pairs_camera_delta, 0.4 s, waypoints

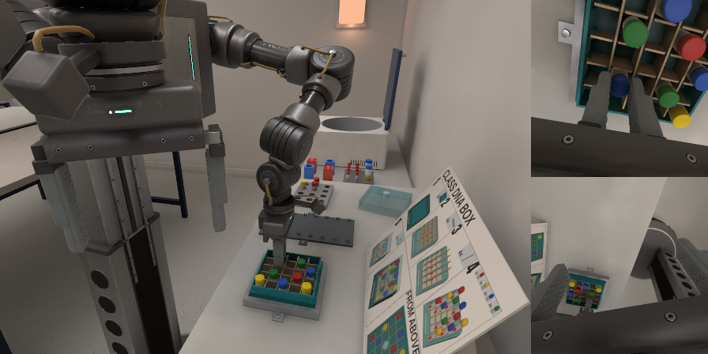R -103 43 288, 3 92 39, -97 12 -19, 110. L 34 186 752, 3 92 39, -27 39 -88, 19. Base. Camera 1391, -3 -92 -39

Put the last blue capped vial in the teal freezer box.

R: position x=+0 y=+0 z=+0 | L: position x=+0 y=+2 z=+1 rotation rx=-0.1 ry=+0.0 rz=+0.0 grip=+15 | base forward=+0 left=+0 turn_left=+0.0
